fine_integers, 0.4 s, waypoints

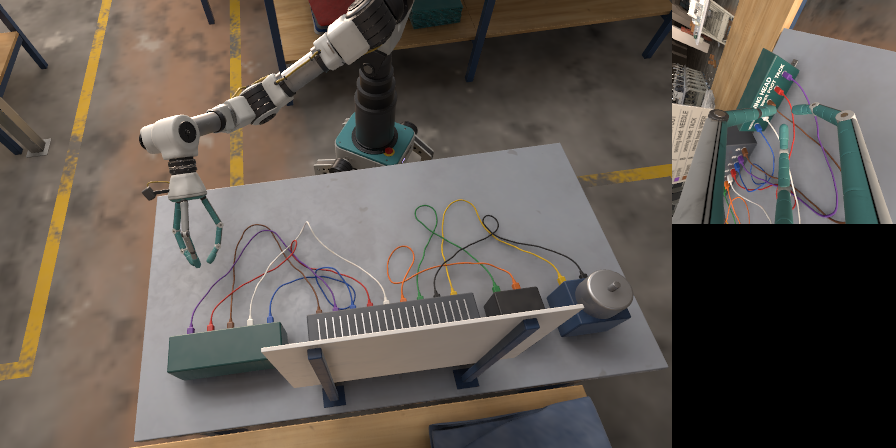R -14 -930 138, 46 -65 -61, -35 50 -79, 28, tips 0 -20 199, 18 10 199, -18 10 200. Base. Camera 505 -1121 1039, -27 40 -87, 88 47 -6
-1415,-92984,13828,-7813,24809,-12156,2779,0,-2008,19938,1757,1021,19930,-1780,1014,19975,0,0,0

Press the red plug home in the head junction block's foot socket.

-1560,-92889,13753,-7866,24867,-12135,2764,0,-2026,19906,1830,1036,19909,-1791,1031,19930,-9,14,-3
